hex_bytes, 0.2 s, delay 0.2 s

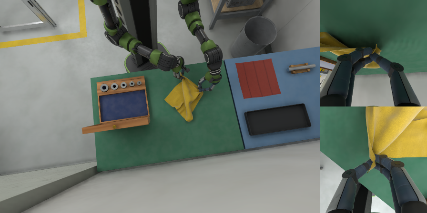R 136 1049 409, 29 93 -22, -59 -1 -81, 0, tips 0 -5 146, 12 4 147, -12 5 147. L 264 1049 319, -33 87 -38, 82 7 -56, 0, tips 0 0 144, 12 -11 146, -12 -8 146. Base. Camera 1111, 0 98 20, 100 0 0

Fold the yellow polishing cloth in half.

7CE7878437FD7F87F9FFF80080080080080080080080080088D7F08118097F57F2FEE800800800800800800800800800800800800
